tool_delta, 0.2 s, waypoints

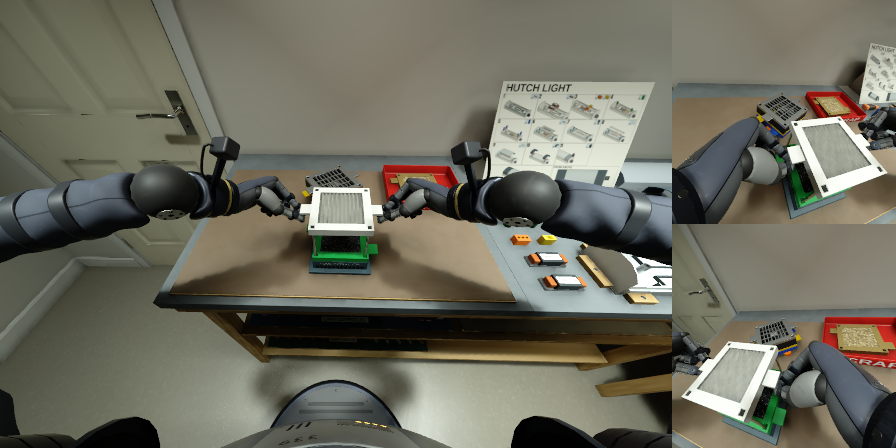R 96 329 320, -73 69 -4, 1 7 100, 0, tips 15 39 125, 17 51 125, 7 44 74, -10 40 66, -21 39 59. L -75 328 324, 71 70 -7, -2 -8 -100, 0, tips 15 -39 125, 17 -52 125, 6 -44 72, -10 -40 65, -21 -39 58. Base. Head 0 48. Camera 465, 0 74 67, 100 0 0

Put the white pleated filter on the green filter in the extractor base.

R495501505500500500501t500503499i500501500m500500500r500500500l500500500 L495499505500500500501t500498499i500502500m500500500r500500500l500500500 B500500500 E500500
